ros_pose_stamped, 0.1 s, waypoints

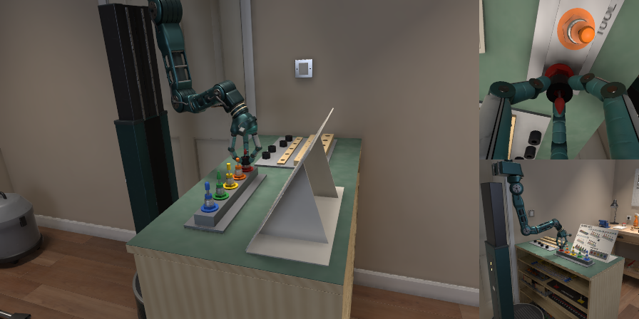R 441 -137 947, 0 0 -100, -99 16 0, 28, tips 0 -22 151, 19 11 151, -20 11 151. Base. Camera 905 -1141 1332, -41 85 -33, 91 42 -7
pose: {position: {x: 0.4407, y: -0.1373, z: 0.9467}, orientation: {x: 0.647, y: -0.763, z: -0.001, w: 0.002}}
gripper: {position: 0.0280}
thumb: {thumb_x: 0.0000, thumb_y: -0.0215, thumb_z: 0.1514}
index: {index_x: 0.0195, index_y: 0.0112, index_z: 0.1514}
middle: {middle_x: -0.0199, middle_y: 0.0115, middle_z: 0.1513}
base: {forward: 0.0000, left: 0.0000, turn_left: 0.000}

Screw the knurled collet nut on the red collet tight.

pose: {position: {x: 0.4404, y: -0.1369, z: 0.9470}, orientation: {x: 0.623, y: -0.782, z: -0.001, w: 0.002}}
gripper: {position: 0.0127}
thumb: {thumb_x: 0.0000, thumb_y: 0.0038, thumb_z: 0.1371}
index: {index_x: -0.0131, index_y: -0.0071, index_z: 0.1283}
middle: {middle_x: 0.0116, middle_y: -0.0070, middle_z: 0.1290}
base: {forward: -0.0001, left: 0.0000, turn_left: 0.000}
